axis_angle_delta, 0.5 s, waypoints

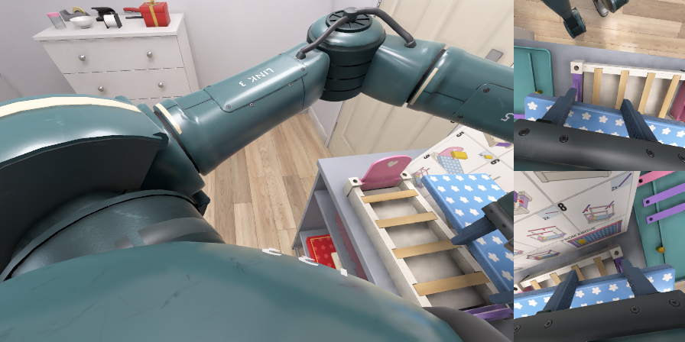R 499 -214 175, 1 -2 -100, -68 -73 0, 70. L 388 -113 173, -1 1 -100, 68 73 0, 71. Base. Head 46 49. Camera 84 56 495, 46 47 -75, 72 -70 0

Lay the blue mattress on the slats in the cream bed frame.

right position: -0.3 0.3 0.0; rotation: 0.59 0.76 0.29 0.7; gripper: 7.0
left position: 0.2 -0.2 0.1; rotation: -0.60 -0.74 -0.29 0.6; gripper: 7.1
base: 0.1 0.3 3.3
head: -0.1 0.0
